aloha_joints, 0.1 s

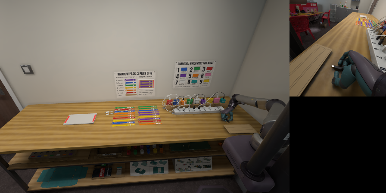R joints 41 95 63 47 141 -98 92, 518 -112 0, -50 -6 -86, -12 99 0, 13, tips 18 27 106, 17 67 108, 7 43 73, -10 40 66, -21 40 59. Torso joints 719. Base. Camera -397 624 823, 85 1 -52, 1 -100 0
[0.717, 1.651, 1.106, 0.814, 2.462, -1.712, 1.610, 0.13, 0.018, 0.027, 0.106, 0.017, 0.067, 0.108, 0.007, 0.043, 0.073, -0.010, 0.040, 0.066, -0.021, 0.040, 0.059, 0.719, 0.000, 0.000, 0.000]

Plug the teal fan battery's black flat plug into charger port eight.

[0.720, 1.652, 1.105, 0.818, 2.461, -1.708, 1.610, 0.14, 0.018, 0.026, 0.107, 0.017, 0.067, 0.108, 0.006, 0.044, 0.075, -0.010, 0.040, 0.066, -0.021, 0.040, 0.059, 0.719, 0.000, 0.000, 0.000]
